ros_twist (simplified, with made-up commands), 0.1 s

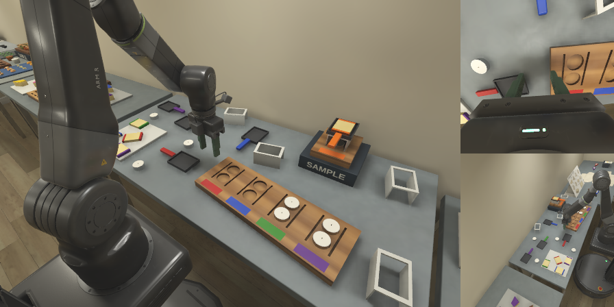R 438 38 70, 0 -1 -100, -11 -99 1, 54. Base. Camera 26 -385 512, 60 50 -62, 60 -80 -5

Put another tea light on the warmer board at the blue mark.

twist: {linear: {x: 0.054, y: 0.230, z: 0.002}, angular: {x: 0.00, y: 0.00, z: 0.00}}
gripper: {position: 0.054}
cmd_vel: {linear: {x: 0.000, y: 0.000}, angular: {z: 0.00}}
